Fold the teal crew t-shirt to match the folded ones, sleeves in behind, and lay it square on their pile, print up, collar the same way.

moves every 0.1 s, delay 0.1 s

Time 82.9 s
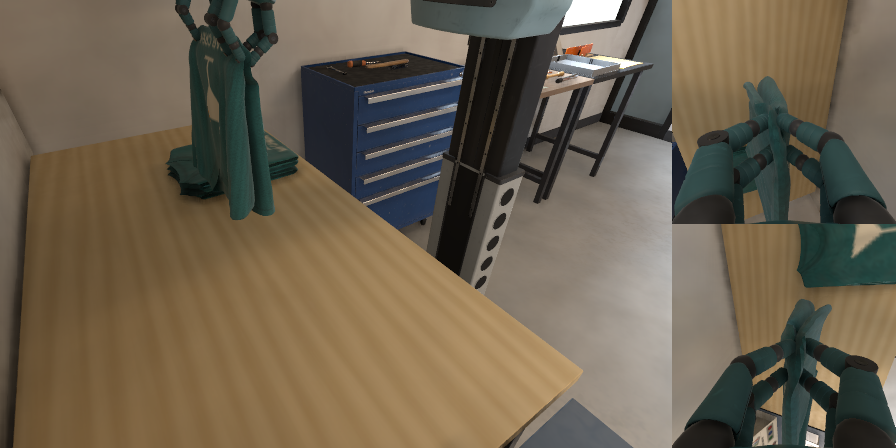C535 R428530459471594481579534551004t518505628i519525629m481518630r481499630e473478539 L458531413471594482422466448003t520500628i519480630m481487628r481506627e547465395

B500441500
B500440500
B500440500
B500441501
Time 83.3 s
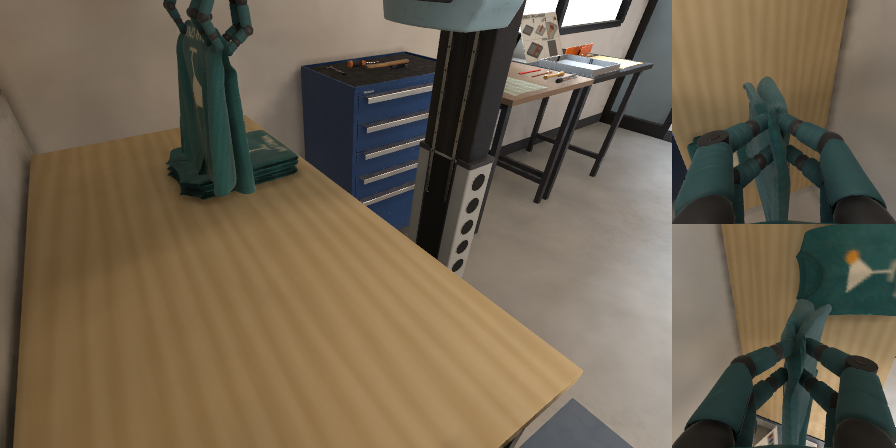C535 R414530481472594481579534551004t518505628i519525629m481518630r481499630e459478560 L444531435471594482421466449003t520500628i519480630m481487628r481506627e533465416

B500442501
B500443500
B500446500
B500450500
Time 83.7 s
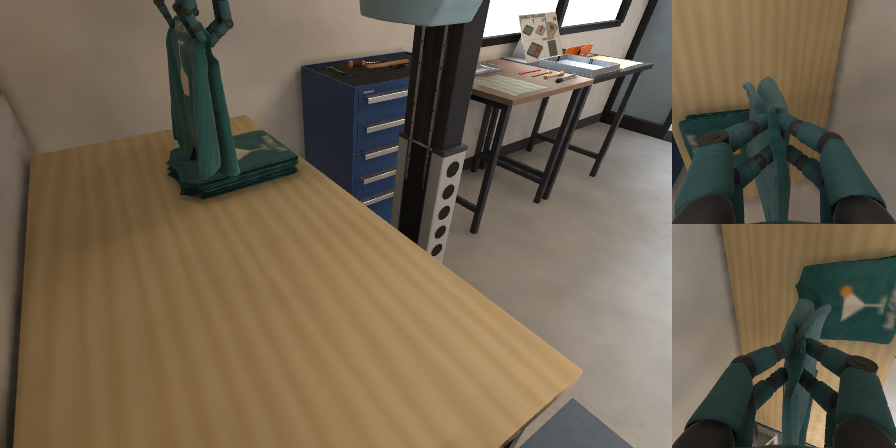C535 R402530500472594481579534551004t518505628i519525629m481518630r481499630e445478581 L432531454471594482422466448003t520500628i519480630m481487628r481506627e520465437

B500454500
L503499498 B500459501
B500464501
B500470500
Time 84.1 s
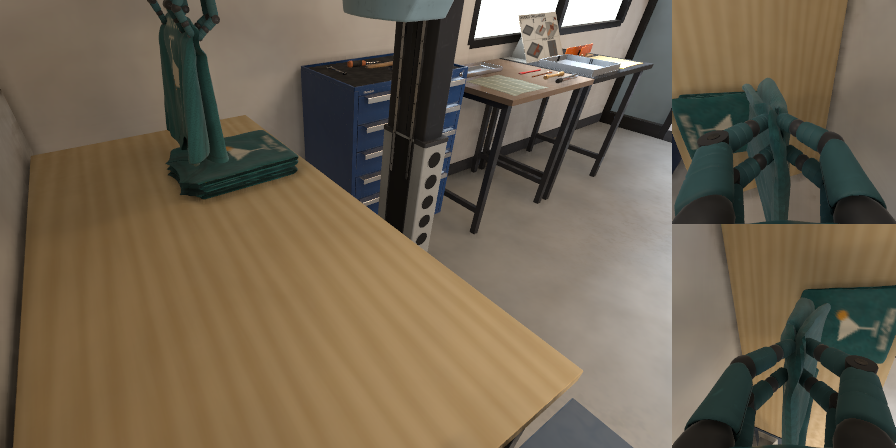C535 R390530518472594481579534551004t518505628i519525629m481518630r481499630e434478598 L420531473471594481422466448003t520500628i519480630m481487628r481506627e509465454

B500476500
B500483500
B500489500
hold
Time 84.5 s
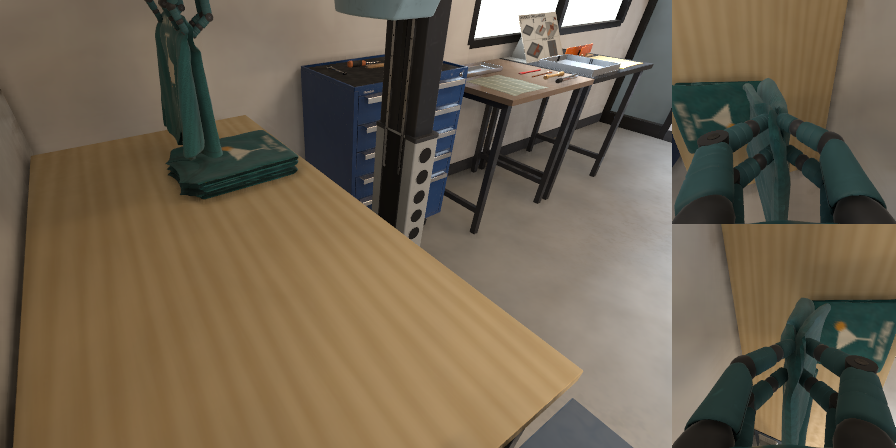C535 R384530526472594481579534551004t518505628i519525629m481518630r481499630e428478607 L415531480471594482422466448003t520500628i519480630m481487628r481506627e503465463

hold
hold
hold
hold
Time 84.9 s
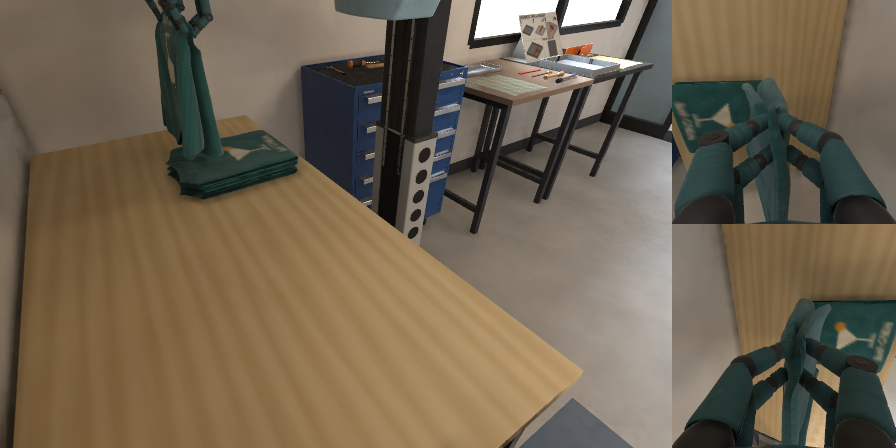C535 R385530526472594481579534551004t518505628i519525629m481518630r481499630e428478608 L415531480471594482422466448003t520500628i519480630m481487628r481506627e502465464

hold
hold
hold
hold
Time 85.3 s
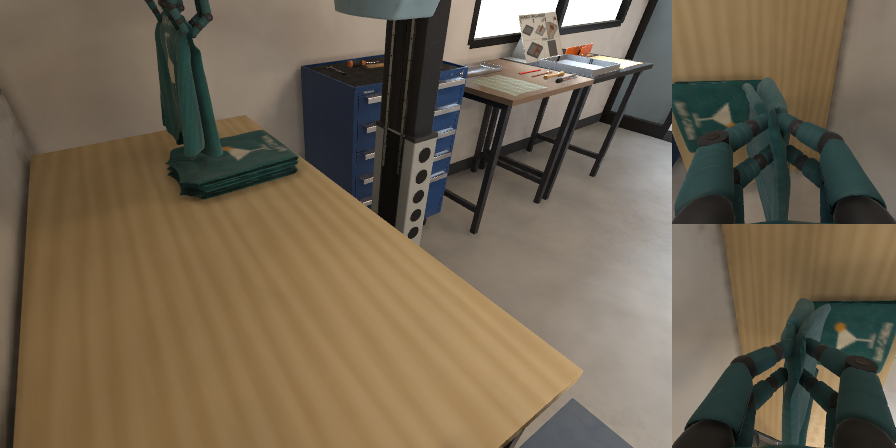C535 R384530527472594481579534551004t518505628i519525629m481518630r481499630e428478608 L415531481471594482422466448003t520500628i519480630m481487628r481506627e502465464

hold
hold
hold
hold
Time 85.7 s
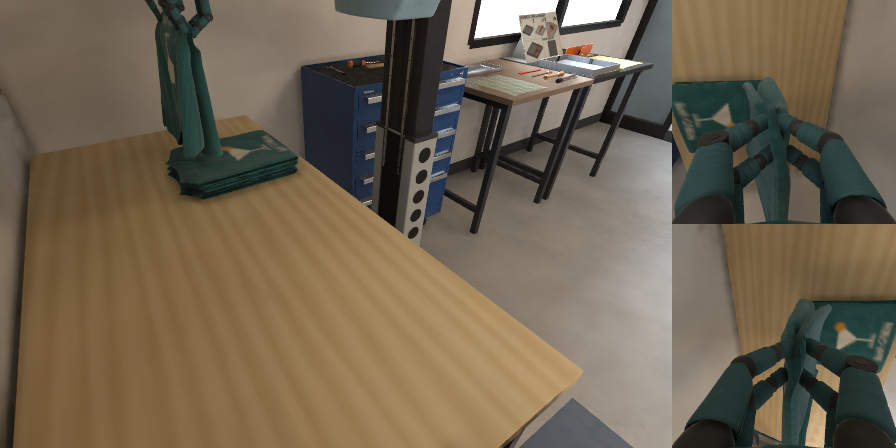C535 R384530526472594481579534551004t518505628i519525629m481518630r481499630e428478608 L415531480471594482422466448003t520500628i519480630m481487628r481506627e502465464

hold
hold
hold
hold
hold
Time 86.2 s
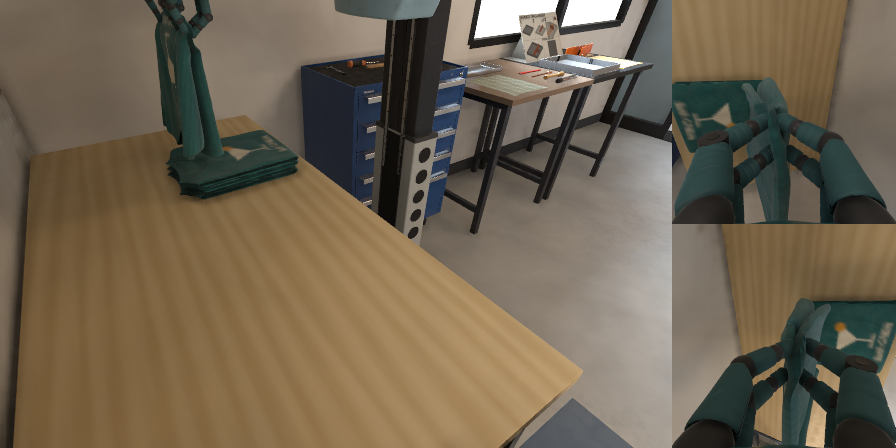C535 R384530526472594481579534551004t518505628i519525629m481518630r481499630e428478608 L415531481471594482422466448003t520500628i519480630m481487628r481506627e502465464

hold
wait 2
R499499498499500501500 L499499498499500501500
R496499497499500502500 L496499497499500502500
R492499495498500503500 L492499495498500503500
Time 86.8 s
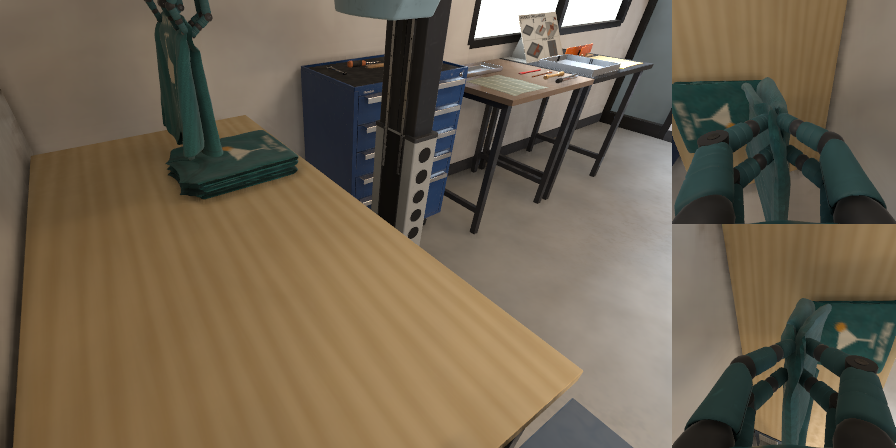C535 R384530526471594481579535551004t518505628i519525629m481518630r481499630e428478608 L414530480471594481422465448003t520500628i519480630m481487628r481506627e502465464

R490499494498500503500 L490499494498501503500
R488499493498501504500 L488499493497501504500
R486500492497501505500 L486500492497500505500
R485501492497501505500 L485500491497500505500
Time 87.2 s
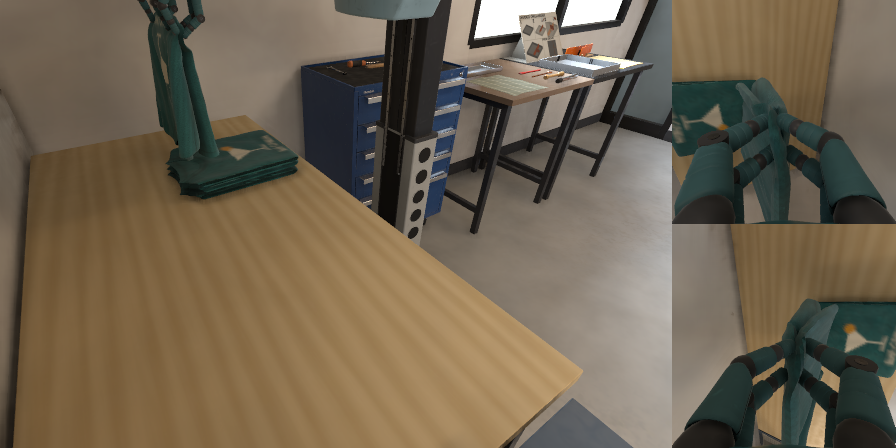C535 R380530524468592479577538550004t518505628i519525629m481518630r481499630e427478607 L410530478467592479423461450003t520500628i519480630m481487628r481506627e501467466

R485501491496500505500 L484501491497500506500
R484502491496500506500 L484502491496501506500
R484502490496500506500 L484503491496501506500
R485504491497500506500 L485504491496501506500
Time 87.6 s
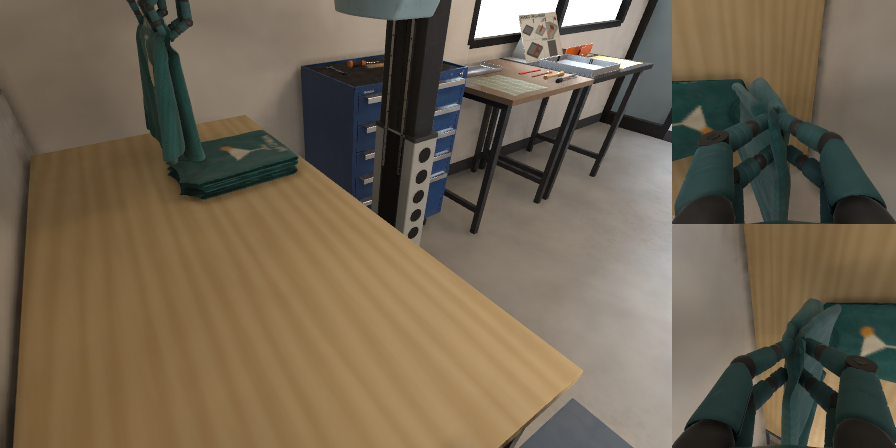C535 R374531521463590476575544549004t518505628i519525629m481518630r481499630e427479604 L404531475463590476425456451003t520500629i519480630m481487628r481506627e498469468

R486504491497500506500 L486505491496500506500
R487505491496501506500 L487505491496500506500
R488505492496501506500 L489506492497500505500t499478486r500477485
R489505493497500505500r500533474 L490505493497500505500m500527484
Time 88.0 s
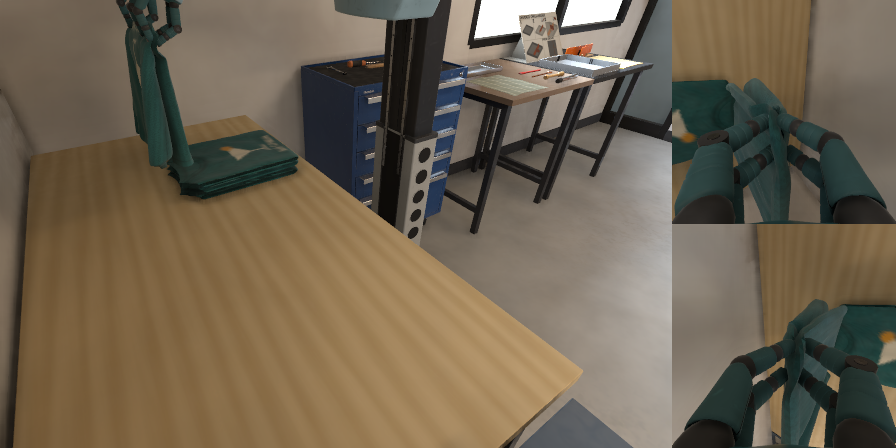C535 R368533518457586472572551547004t518505628i519525629m481518630r481499630e426481602 L398533472457586472428448453003t520500629i519481630m481487628r481506627e496473470

R491504493497500505500 L492505493497500505500
R493504494498500504500 L494505495i500536480m500528484
R495503495498500503500 L496504495498500503500
hold
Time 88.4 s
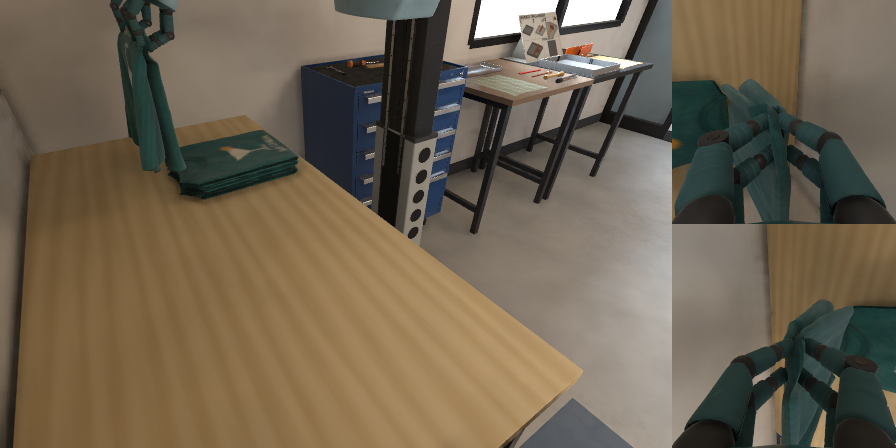C535 R364535515453583470570556545004t518505629i519524629m481518630r481499630e426482600 L394535470453583470430444455003t520500629i519480630m481487628r481507627e495475472

R500500498
R501499500499501501500
R502499500 L502499500
hold
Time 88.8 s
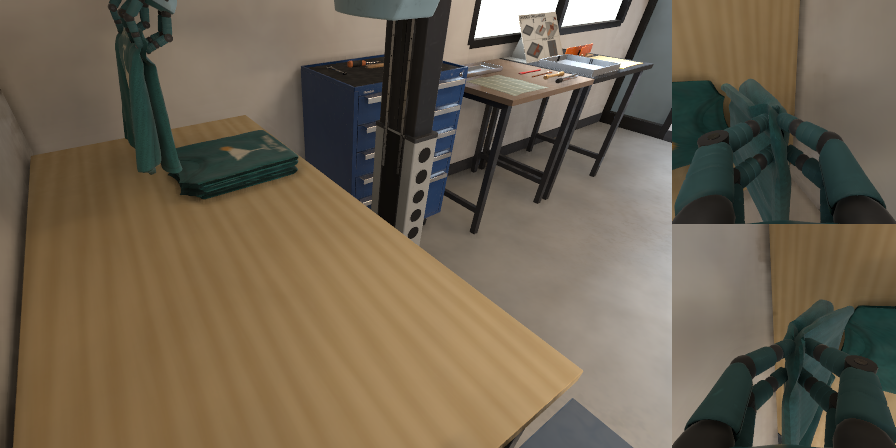C535 R363535515452582469569557545004t518505629i519524629m481518630r481499630e426483600 L393536469452582469431443455003t520500629i519480630m481487628r481507627e495476472

hold
hold
R502503500 L503504500
R503508500 L504509500
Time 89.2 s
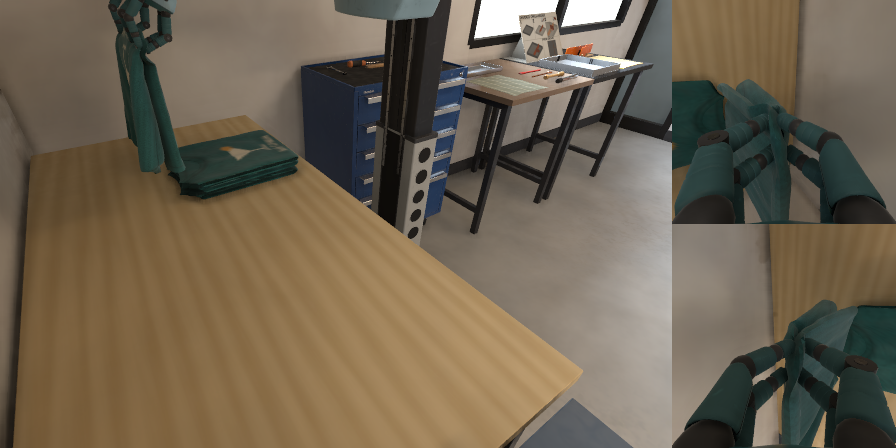C535 R363535515452582469569557544004t518505629i519524629m481518630r481499630e426483600 L393536469452582469431443455003t520500629i519480630m481487628r481507627e494477472

R503513500 L504514500
R504515501 L504515500
R504516501 L504516501
R504516502 L505516502
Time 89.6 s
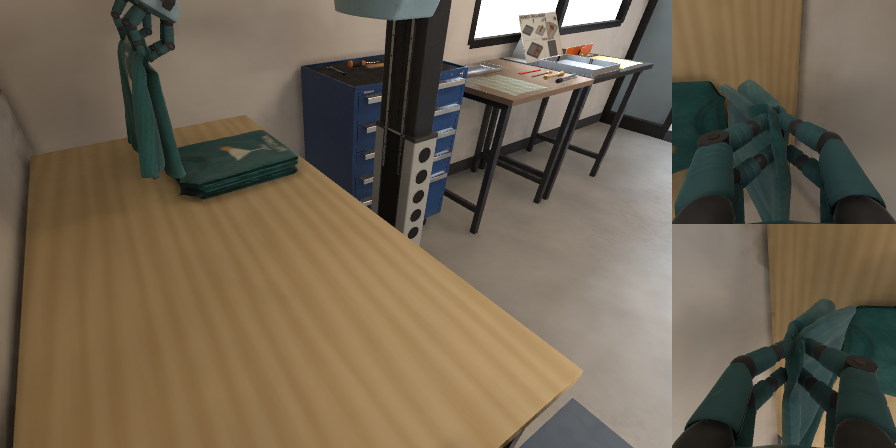C535 R363540515452582469569557544004t518505629i519524629m481518630r481499630e425484600 L393541469452582469431443455003t520500629i519480630m481487628r481507627e494478472

R505516502 L506516502
R506517502e500504499 L507516502e499512496
R507516503 L508516503
R509516504 L509516504
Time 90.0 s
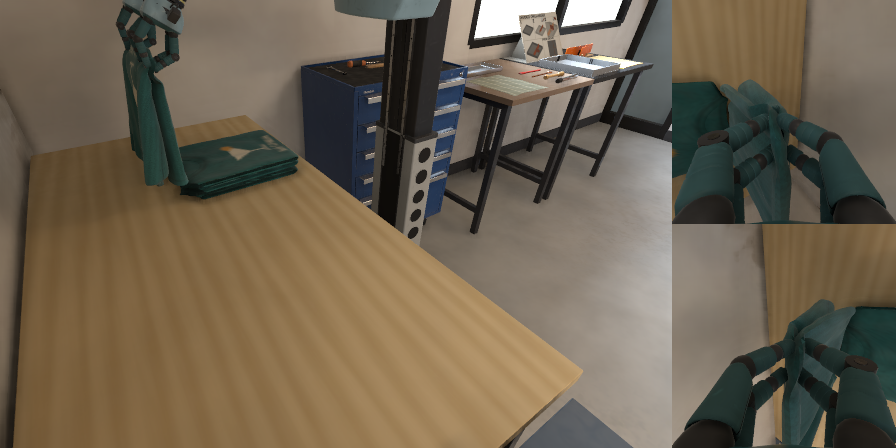C535 R364546516452582469569557544004t518505629i519524629m481518630r481499630e425486600 L395546470452582469431443455003t520500629i519480630m481487628r481507627e494480472

R512516506 L512516506
R515515508 L515515508
R518515510501500499500 L519515510501501499500
R519515512 L520516511
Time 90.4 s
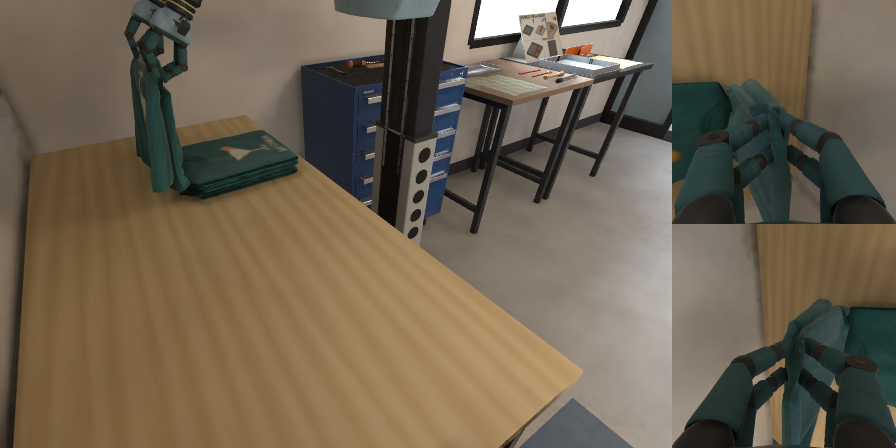C535 R368551518452582469569557544004t518505629i519524629m481518630r481499630e425488602 L398552472452582469431443455003t520500629i519480630m481487628r481507627e494481470

R520516512501500499500 L521516511501500499500
R519517511 L520517511501500499500
R519517511501500498500 L520517511
R519518511 L520518511501500498500
